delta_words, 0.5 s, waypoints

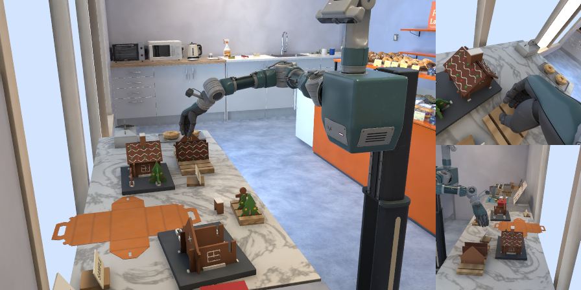R -137 447 1647, -19 97 -14, -65 -2 76, 18, tips 15 30 125, 20 64 125, 3 63 126, -13 64 121, -28 66 109. Base. Camera 630, -1 29 96, 100 2 0

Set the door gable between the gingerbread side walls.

R left 16 down 8 away 198 tipnear 5 cw 23 tipleft 10 open 1t500500500i500501501m500500500r500500500l500500500 B500500500
